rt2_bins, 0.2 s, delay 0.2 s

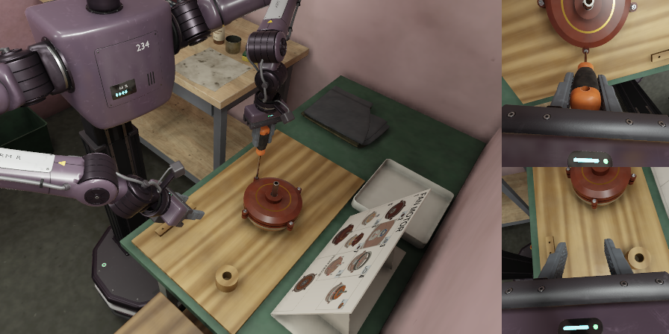R 419 -55 211, 0 67 -74, 100 0 0, 52. L 376 235 232, 0 0 -100, -30 -96 0, 32. Base. Camera 865 -371 924, -45 53 -72, 70 71 8

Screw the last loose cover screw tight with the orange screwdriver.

0 128 128 128 128 128 128 135 128 128 128 128 128 206 255 128 128 128
